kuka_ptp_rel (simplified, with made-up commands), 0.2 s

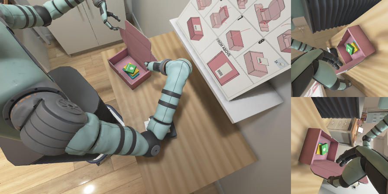R joints 27 36 -8 105 118 -102 -79, 465 -167 936, 56 39 -73, -62 79 -5, 37, tips 13 14 104, 18 64 105, 4 65 105. L joints 36 40 -16 92 126 -101 -103, 506 164 944, 57 -55 -62, 78 59 20, 38, tips 12 -14 104, 18 -64 105, 4 -65 105. Torso joints 272. Base. Camera 147 -422 1506, 27 27 -92, 72 -70 1

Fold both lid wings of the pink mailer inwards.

R: PTP_REL {A1 2.65, A2 -1.78, A3 1.37, A4 -4.81, A5 2.25, A6 -4.67, A7 -11.24}
R: GRIP(38.0)
L: PTP_REL {A1 -0.06, A2 -0.14, A3 0.18, A4 -0.09, A5 -0.10, A6 -0.02, A7 -0.60}
